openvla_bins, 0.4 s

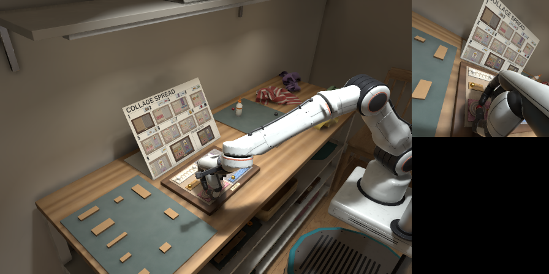R 9 199 1087, -3 84 55, -41 -51 76, 0, tips 24 52 155, 26 81 157, 9 64 89, -15 61 79, -32 60 72. Base. Camera 790, 3 -84 -54

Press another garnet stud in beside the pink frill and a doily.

128 128 128 128 128 128 8 127 117 132 127 139 133 128 128 128 128 128 128 128 128 128 128 128 128
